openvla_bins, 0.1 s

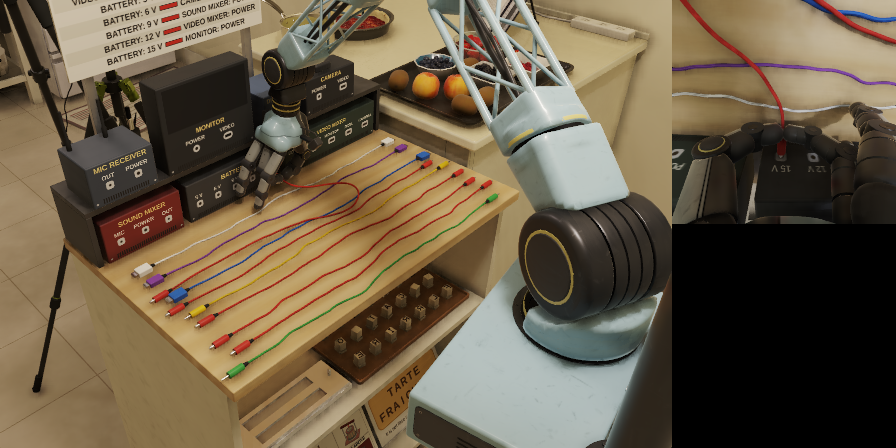R -124 -102 1501, -10 78 62, -68 40 -62, 0, tips 0 -13 159, 30 94 177, 0 8 161, -30 94 176. Camera 832, 0 -81 -59

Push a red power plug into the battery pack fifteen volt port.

128 128 127 127 126 129 0 128 129 127 128 128 128 128 127 127 128 128 128
